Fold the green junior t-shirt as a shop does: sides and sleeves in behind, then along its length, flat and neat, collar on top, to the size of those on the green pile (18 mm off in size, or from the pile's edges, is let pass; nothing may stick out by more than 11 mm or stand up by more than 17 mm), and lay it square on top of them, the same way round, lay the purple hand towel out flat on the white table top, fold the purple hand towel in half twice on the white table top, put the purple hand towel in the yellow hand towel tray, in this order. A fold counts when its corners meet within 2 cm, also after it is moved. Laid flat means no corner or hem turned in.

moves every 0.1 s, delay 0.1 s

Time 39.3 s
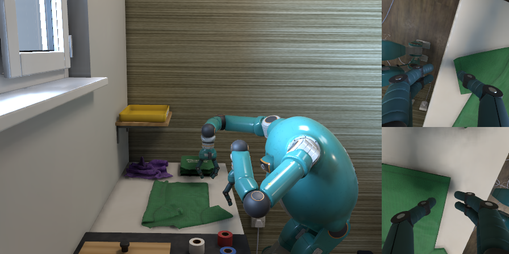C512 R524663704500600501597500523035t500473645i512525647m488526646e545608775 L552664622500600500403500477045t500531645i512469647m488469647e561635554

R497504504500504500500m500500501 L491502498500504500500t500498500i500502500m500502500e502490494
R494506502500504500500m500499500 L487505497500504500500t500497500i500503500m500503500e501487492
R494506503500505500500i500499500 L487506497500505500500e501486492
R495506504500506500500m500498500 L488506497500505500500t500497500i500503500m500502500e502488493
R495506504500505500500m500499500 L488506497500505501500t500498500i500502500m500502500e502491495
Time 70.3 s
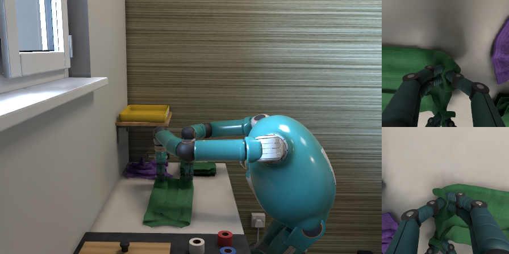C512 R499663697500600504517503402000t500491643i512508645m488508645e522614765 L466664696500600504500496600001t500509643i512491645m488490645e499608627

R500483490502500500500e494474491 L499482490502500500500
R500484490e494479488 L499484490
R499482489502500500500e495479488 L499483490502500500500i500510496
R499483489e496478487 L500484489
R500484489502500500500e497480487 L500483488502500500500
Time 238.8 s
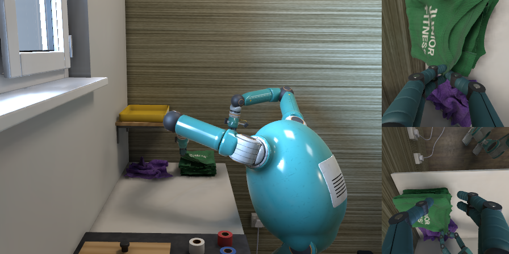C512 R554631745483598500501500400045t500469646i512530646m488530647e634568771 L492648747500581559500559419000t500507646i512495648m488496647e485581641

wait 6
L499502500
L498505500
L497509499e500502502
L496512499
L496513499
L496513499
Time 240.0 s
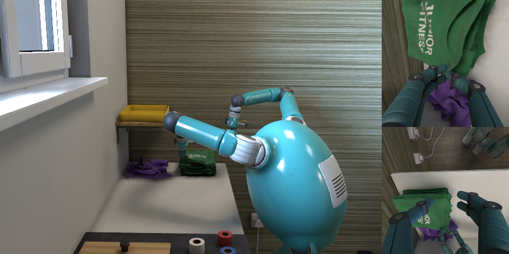C512 R554631745483598500501500400045t500469646i512530646m488530647e634568771 L490651747500581559500559419000t500507646i512495648m488496647e484583641

L498514498
L499513498
L500513499
L501513499
L501509499
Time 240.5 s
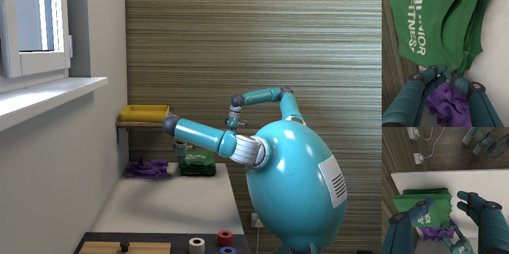C512 R554631745483598500501500400045t500469646i512530646m488530647e634568771 L489658746500581559500559419000t500507646i512495648m488496647e484586641

L501505499
hold
L502501500
L503500500
L504500500
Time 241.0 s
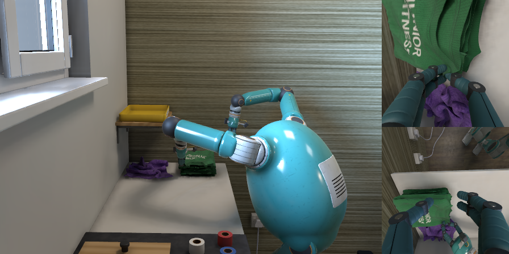C512 R554631745483598500501500400045t500469646i512530646m488530647e634568771 L490661746500581559500559419000t500507646i512495648m488496647e483587642

L504500500
L505500500
L505500500
L505500500
L505501500
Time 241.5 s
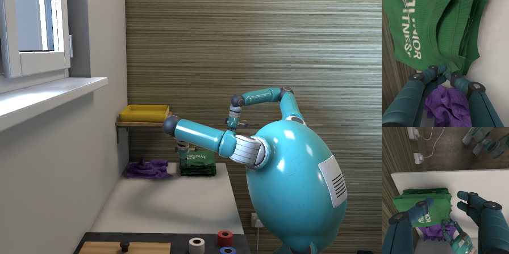C512 R554631745483598500501500400045t500469646i512530646m488530647e634568771 L492661746500581559500559419000t500507646i512495648m488496647e484587642

L506501500
L506501500
L505500500
L505500499
L505500499
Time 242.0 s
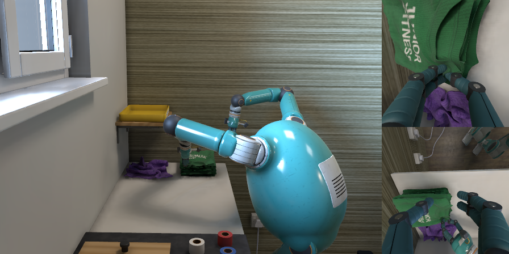C512 R554631745483598500501500400045t500469646i512530646m488530647e634568771 L495661746500581559500559419000t500507646i512495648m488496647e484586643

L505500500
L506500500
L506501500
L505501500
L505500500e503495503
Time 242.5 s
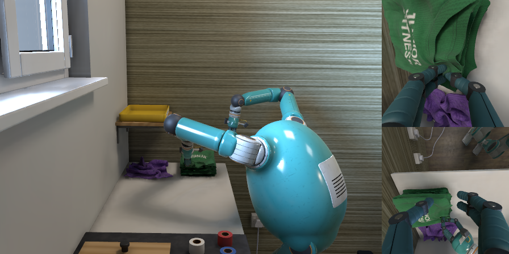C512 R554631745483598500501500400045t500469646i512530646m488530647e634568771 L498661746500581559500559419000t500507646i512495648m488496647e485585644

L504500500
L503500500
L502502500
hold
hold
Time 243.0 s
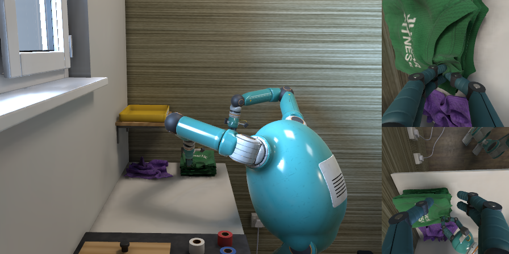C512 R554631745483598500501500400045t500469646i512530646m488530647e634568771 L500661746500581559500559419000t500507646i512495648m488496647e486584644

hold
hold
L500498500
L500496500
L500492501
L500489501
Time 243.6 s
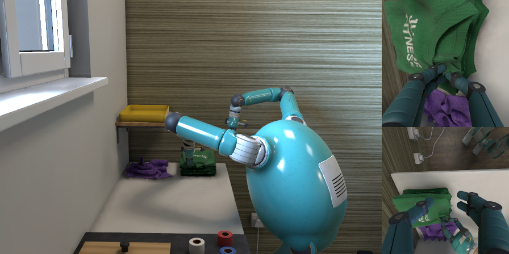C512 R554631745483598500501500400045t500469646i512530646m488530647e634568771 L500660746500581559500559419000t500507646i512495648m488496647e486583644

L500487501
L500487501
L500488502
L500490502
L498491502
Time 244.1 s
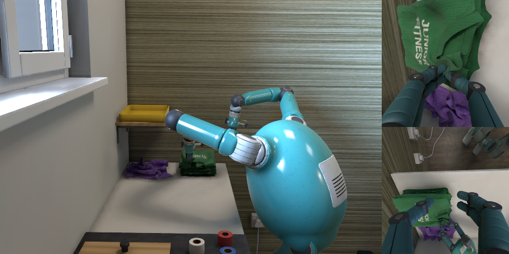C512 R554631745483598500501500400045t500469646i512530646m488530647e634568771 L500654747500581559500559419000t500507646i512495648m488496647e486581643

L496492502
L492492502
L488493501
L487496501
L488497501
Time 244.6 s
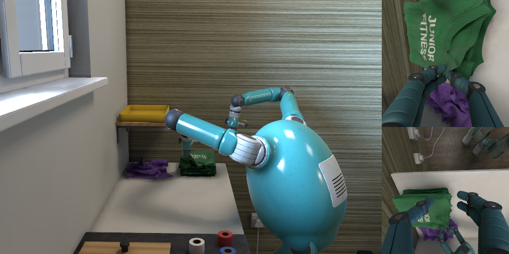C512 R554631745483598500501500400045t500469646i512530646m488530647e634568771 L496649747500581559500559419000t500507646i512495648m488496647e486580643

L491498501
L495499501
hold
L499500500
hold
L500500500
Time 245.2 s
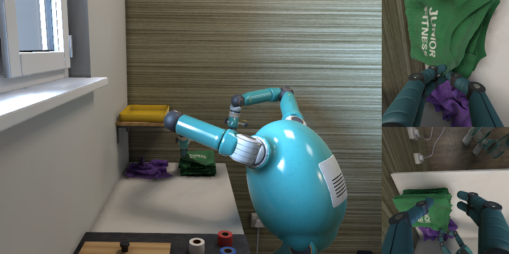C512 R554631745483598500501500400045t500469646i512530646m488530647e634568771 L492649748500581559500559419000t500507646i512495648m488496647e485581642

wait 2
L500501500
L499502500501500500500
L498504500503500500500
L498505500504500500500
L497507500504500500500
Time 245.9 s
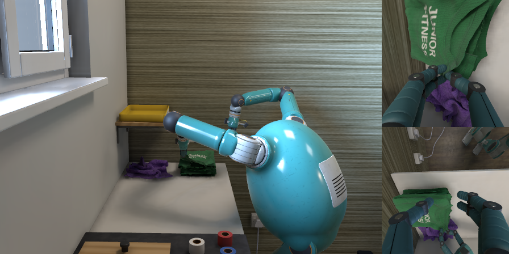C512 R554631745483598500501500400045t500469646i512530646m488530647e634568771 L492650748500579561500561421000t500507646i512495648m488496647e484582641

L497507500505500501500
L497508500505500500500
L498508500504500500500
L498509500504500500500
L498508500505500500500e498503498
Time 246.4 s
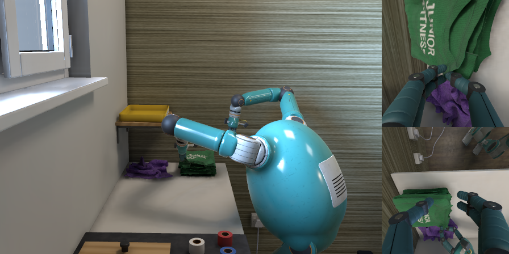C512 R554631745483598500501500400045t500469646i512530646m488530647e634568771 L491654748500574567500567426000t500507646i512495648m488496647e483585639

L498508500504500500500
L499507500503500500500
L500505500503500500500
L500504499
hold
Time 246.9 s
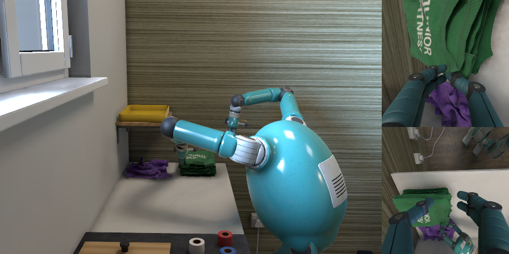C512 R554631745483598500501500400045t500469646i512530646m488530647e634568771 L490658748500569572500572431000t500507646i512495648m488496647e482587638

hold
L499500501
L499500502t500476486m500518490
L500499502500500499500t500482490i500514492m500513493
L500498502t500493496i500505496m500504497
L500498502t500506499i500493499m500492499
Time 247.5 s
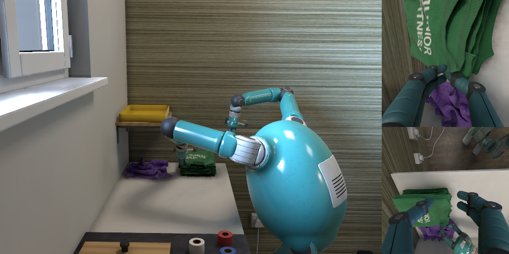C512 R554631745483598500501500400045t500469646i512530646m488530647e634568771 L490658749500570572500572430000t500507646i512495648m488496647e482588638

L500498502t500502499i500497499m500496499
L500498502t500510500i500489500m500489500
L500498501t500505500i500495500m500495500
L500498500t500508500i500492500m500492500
L500498500t500504500i500496500m500496500
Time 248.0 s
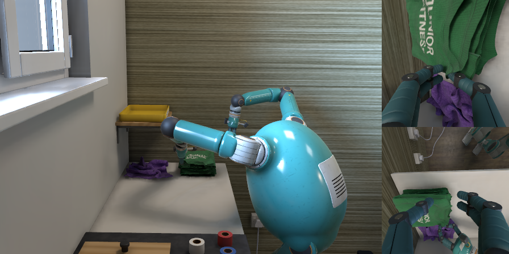C512 R554631745483598500501500400045t500469646i512530646m488530647e634568771 L490657749500569572500572431011t500514645i512487646m488487646e482587639

L500498499t500504500i500496500m500495500
L500499498t500503500i500497500
L500499496
L499499494i500498500m500498500
L499498492
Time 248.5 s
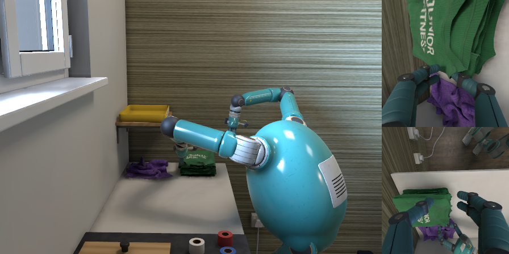C512 R554631745483598500501500400045t500469646i512530646m488530647e634568771 L490656749500569572500572431021t500520645i512482646m488481646e482587638

L500499490t500501500
L500499489i500499500
L500499488t500502500i500499500m500499500
L501499487
L500499487i500499500
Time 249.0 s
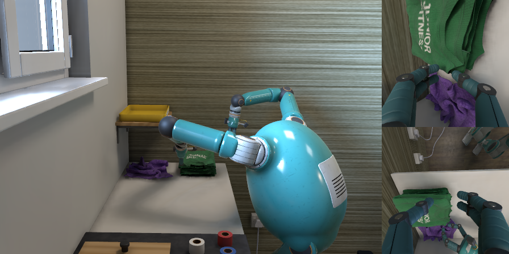C512 R554631745483598500501500400045t500469646i512530646m488530647e634568771 L490655743500569572500572431024t500521645i512480647m488480646e480585633

L500500490
L500500494
L500500497
hold
hold
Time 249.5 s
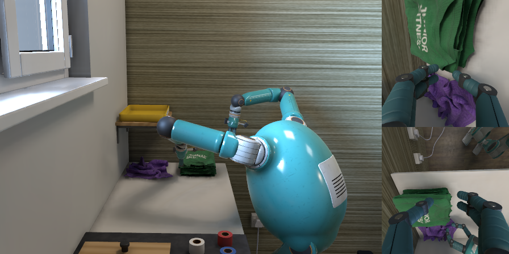C512 R554631745483598500501500400045t500469646i512530646m488530647e634568771 L490655739500569572500572431026t500522645i512479647m488479646e479585628

hold
L499501499
L497501498500499499500
L495502497499497496500
L492502496499495495500t500501500i500499500m500499500
L490503494499493493500
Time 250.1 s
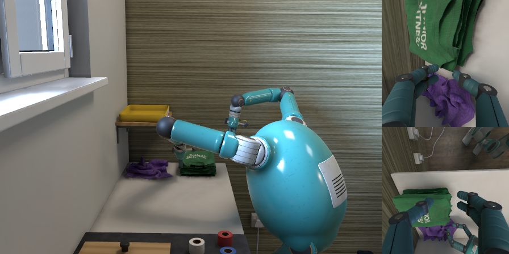C512 R554631745483598500501500400045t500469646i512530646m488530647e634568771 L488655737500570571505571430026t500522645i512479647m488479646e479585628

L488504493498492491500i500498500m500498500
L486506492498491490500t500501500e499500496
L485507492498490489500t500501500m500498500e498503494
L485506494498489489500i500499500e498504495
L486508495497489489500t500502500i500499500e498507498
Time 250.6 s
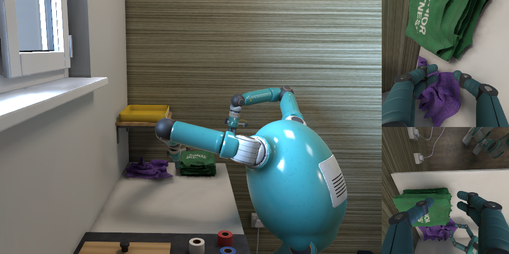C512 R554631745483598500501500400045t500469646i512530646m488530647e634568771 L481658733501572569529566431029t500524645i512477647m488477646e478586624

L488507497497489488500t500501500i500499500
L490507498497489488500t500501500i500499500m500499500
L491507500496488490500i500499500
L492507502495488491500t500501500i500499500m500499500
L493507503494489491500
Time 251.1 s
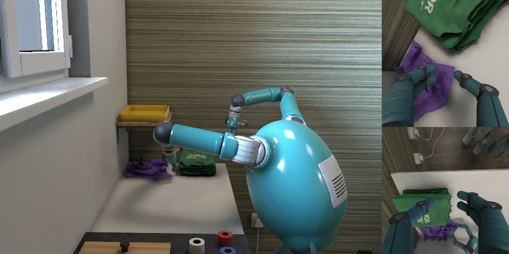C512 R554631745483598500501500400045t500469646i512530646m488530647e634568771 L475663732502577564559551437032t500525645i512476647m488476646e477590625

L492508504494488491500t500501500i500499500m500499500
L493508505494488491500
L493508506494488491500t500501500i500499500m500499500
L494508507494488491500
L495509508494488491500
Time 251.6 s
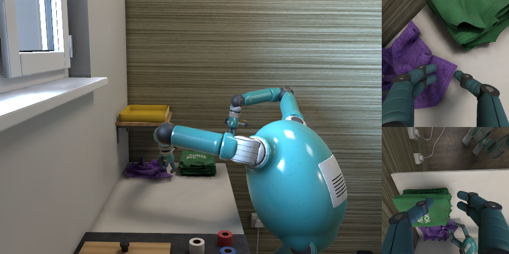C512 R554631745483598500501500400045t500469646i512530646m488530647e634568771 L471667735502583556579532448035t500526645i512475647m488475646e479593633

L496508509494490492500
L497507509495491493500i500499500m500499500
L498506508496492494500
L499505506497494496500
L499503504498496497500
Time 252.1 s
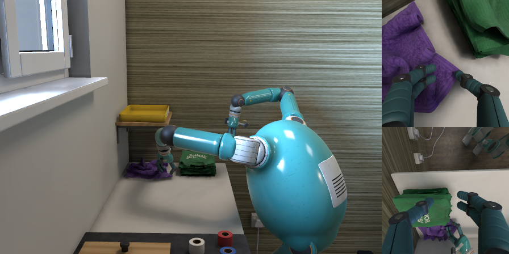C512 R554631745483598500501500400045t500469646i512530646m488530647e634568771 L470671739505587549589518459035t500527645i512474647m488474646e481596640

L500502503
hold
L500500500500500500500
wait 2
L500501500
L500503500
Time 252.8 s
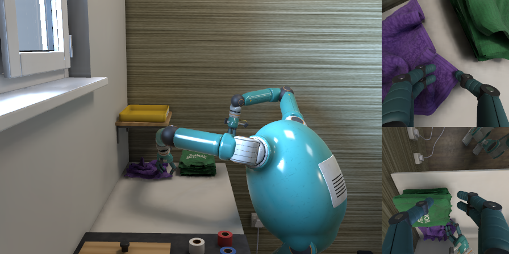C512 R554631745483598500501500400045t500469646i512530646m488530647e634568771 L470671740505588548591516461036t500527645i512474647m488474646e482598642

L499505500
L499507501
L499507501
L500505500
L499503500t500501500
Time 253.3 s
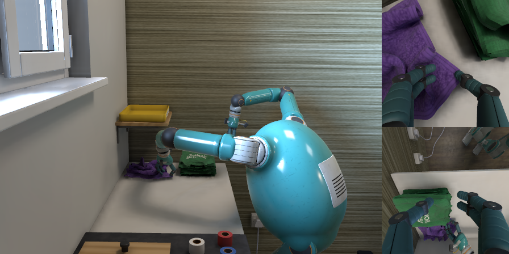C512 R554631745483598500501500400045t500469646i512530646m488530647e634568771 L470674740505587548591516461035t500526645i512474647m488474646e482600642

L499504500
hold
Lt500501501
hold
Lt500502501
Lt500501501i500501500
Lt500497500i500504499m500503500
Lt500493498i500506498m500505499
L498504500t500488497i500510498m500509498
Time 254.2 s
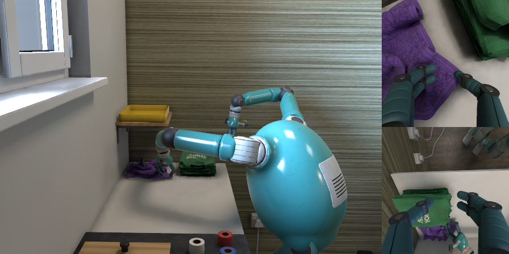C512 R554631744483598500501500400045t500469646i512530646m488530647e634568771 L470674740506587548591516461033t500525645i512476646m488475646e482600642

Lt500486496i500511497m500511497
L498502500i500509498m500510498
L499502500i500507499m500508499
L499502500t500499500i500503500m500504500
L499503500t500502502i500500501m500502501
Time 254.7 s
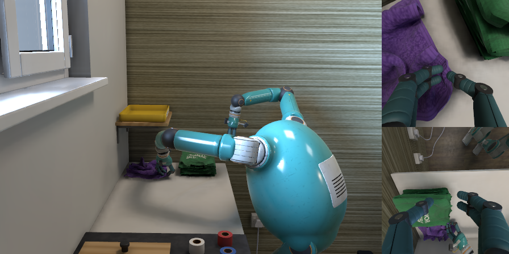C512 R554631745483598500501500400045t500469646i512530646m488530647e634568771 L469675740505587548591516461006t500510641i512488644m488486644e483600643

Lt500503502m500500501
L499504500t500503502i500498501m500499501
Li500499501
L499504500t500500501i500500501m500499501
L499504500t500497500i500503500m500502501
L499504500t500495499i500505499m500503500
L499504500t500492497i500507498m500505499
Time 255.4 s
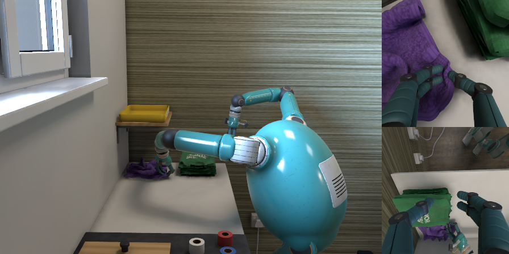C512 R554631744483598500501500400045t500469646i512530646m488530647e634568771 L468675740505587548591516461007t500512643i512488645m488488644e483601643

L499504500t500492497i500507498m500506499
L499504500
Lt500494498i500505499m500506499
L499504500t500494498i500504499m500506499
Lt500491497i500505498m500508498
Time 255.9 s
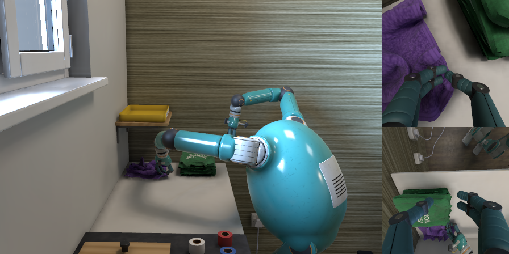C512 R554631744483598500501500400045t500469646i512530646m488530647e634568771 L467675741505587548591516461000t500507642i512495644m488491644e483601643

L499504500t500491496i500505498
Lt500488494i500506497m500510496
L498504500t500486493i500507497m500513495
Li500507497
L499504500t500486493
Lt500486492i500507497m500514495
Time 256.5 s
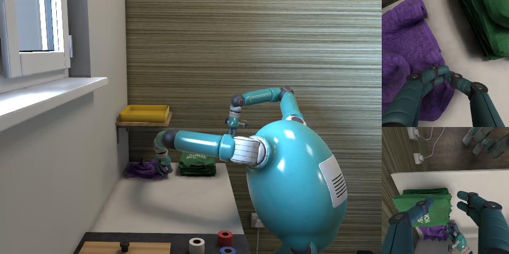C512 R554631744483598500501500400045t500469646i512530646m488530647e634568771 L467675741505587548591516461000t500505643i512499643m488492645e483602644

hold
Lt500485492
hold
Li500507496
Lm500514494
Li500508496
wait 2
L500503499
L500502498
L499501496
L499498494
L499495492
L499493490
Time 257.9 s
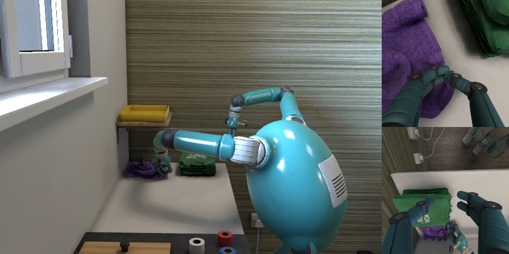C512 R554631745483598500501500400045t500469646i512530646m488530647e634568771 L466674739505588548591516461000t500505643i512499643m488492645e482601642

L498493488
L497493486
L497494483499500500500
L496495481498500500500
L495496480498500500500
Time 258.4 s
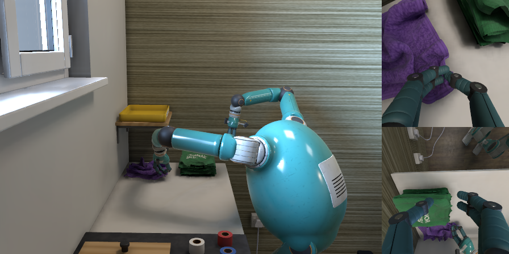C512 R554631745483598500501500400045t500469646i512530646m488530647e634568771 L465670731505588547591516461000t500505643i512499643m488492645e479597635

L494497479498500500500
L494497478498500500500
L493497478498500499500
L493498478498500499500
L494499478498500500500
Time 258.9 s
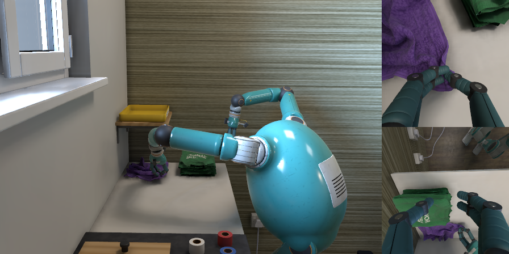C512 R554631745483598500501500400045t500469646i512530646m488530647e634568771 L462668718505590544591514461000t500505643i512499643m488492645e476593623

L494498478498500500500
L495498479498500500500e499490484
L497499478498500500500e499491483
L498498478498500500500
L498499478497500500500
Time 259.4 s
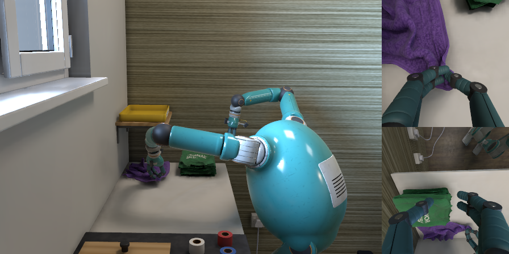C512 R554631745483598500501500400045t500469646i512530646m488530647e634568771 L459668707505591541591513461000t500505643i512499643m488492645e475590616

L499499479496500501500
L500499478495501501500
L500498478494501501500
L500498478495501501500
L500499479495502501500
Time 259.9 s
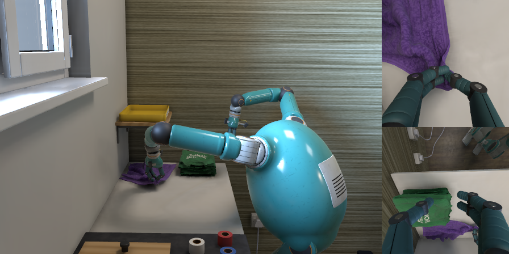C512 R554631745483598500501500400045t500469646i512530646m488530647e634568771 L459667695504594534590511459000t500505643i512499643m488492645e475587608

L500499478495502500500
L500499479495501500500
L500500480495501501500
L500500482496501501500
L500499485496501501500
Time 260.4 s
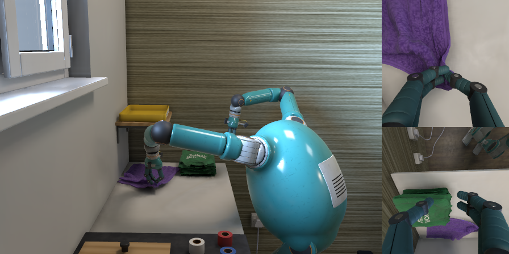C512 R554631745483598500501500400045t500469646i512530646m488530647e634568771 L459666683503597525589509456000t500505643i512499643m488492645e476584601

L499499488
L500500490498500500500
L500500492498500500500
L500500495e501496500
L500500497499500500500
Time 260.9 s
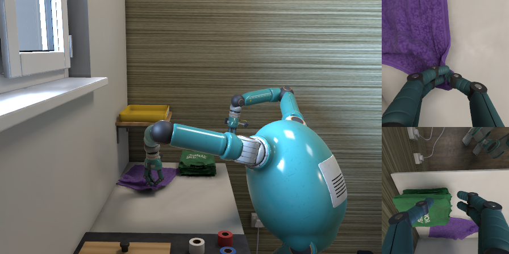C512 R554631745483598500501500400045t500469646i512530646m488530647e634568771 L459666677502598521589508455000t500505643i512499643m488492645e477583598

hold
hold
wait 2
B500499501
B499498508
B497495521
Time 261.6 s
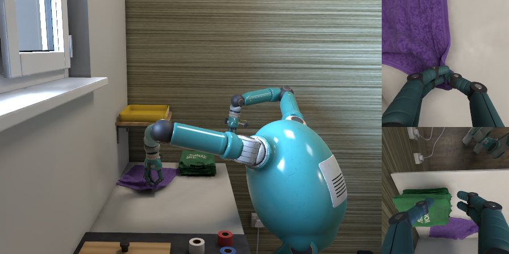C512 R554631745483598500501500400045t500469646i512530646m488530647e634568771 L459666677503598520589507455000t500505643i512499643m488492645e477582598

B496491534
B494487546
B493485556
Lm500515494 B492483563
L500500499 B492481569
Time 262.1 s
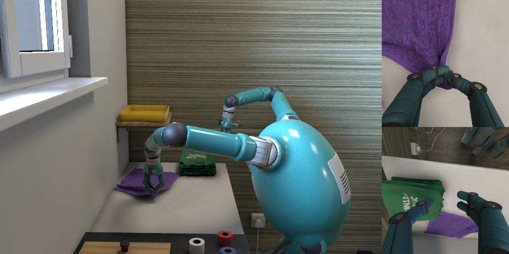C512 R542631737483598496520500402045t500469646i512530646m488530647e615568778 L462666652499598521596507472000t500505643i512499643m488492645e494582578

Lt500485492 B492480573
B492480576
B491480575
Li500509496m500515493 B491481572
Lt500485491 B492483565
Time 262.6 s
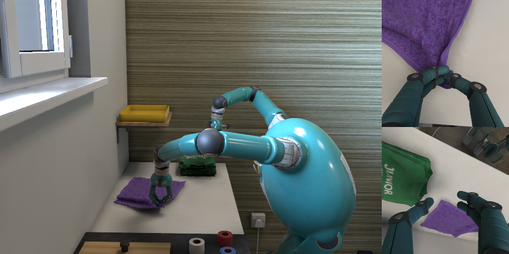C512 R528631721485599492546500411045t500469646i512530646m488530647e586568781 L474666618493598520600507500000t500504643i512499643m488493646e526582555

B493484559
B495487549
B496490538
B497493526
B498497513
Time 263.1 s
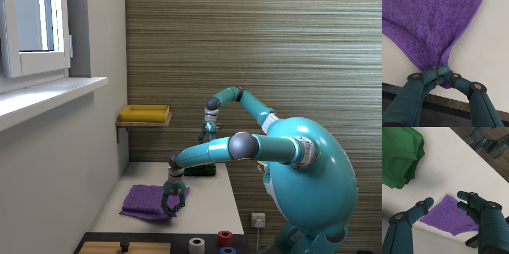C512 R521631711486598490560500420045t500469646i512530646m488530647e570568779 L485666600490598518598507516000t500504643i512499643m488493646e545582547

hold
hold
hold
hold
hold
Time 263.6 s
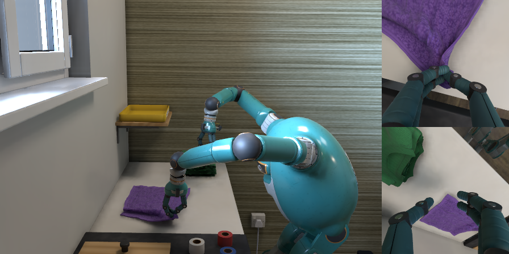C512 R521631709486598489561500421045t500469646i512530646m488530647e568568779 L486666598490598518598507518000t500504643i512499643m488493646e548582546

R499501499500499500500
R497502497501498500500t500502499
R495503495501496500500t500501499i500499500m500499500
R493505494501494499500i500500501m500499500
R490507492502492499500t500504500i500497500m500497500
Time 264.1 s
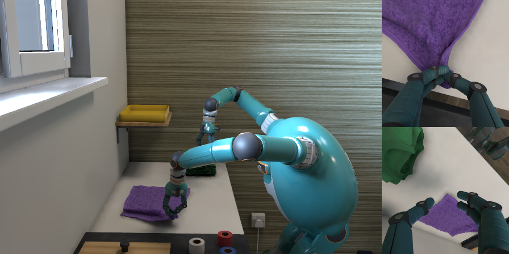C512 R519632708487599490565501424043t500470645i512530646m488530647e566567778 L486666598490598518598507518000t500504643i512499643m488493646e548582546

R489509490503491500500t500502500
R487512488503489500500t500503499i500496499m500497499
R486514486503487499500t500501500i500498500m500498500
R485515486503486499500t500503500i500498500m500498500
R485515487503487499500t500501501
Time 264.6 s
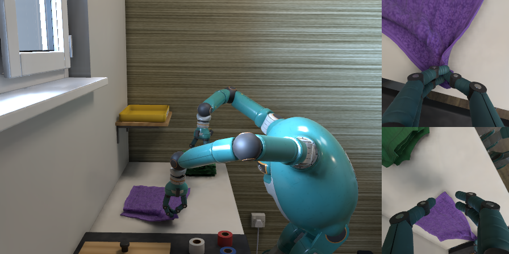C512 R512639701491599493581503441036t500473645i512527646m488527646e554569769 L486666598490598518598507518000t500504643i512499643m488493646e548582546

R486516488503487499500t500503500i500497500m500497500
R487517488504487499500t500501500
R488518488504487500500t500503500
R488518488503486500500t500501500i500498500m500498500e484505481
R488519489503486499500t500503500i500498500
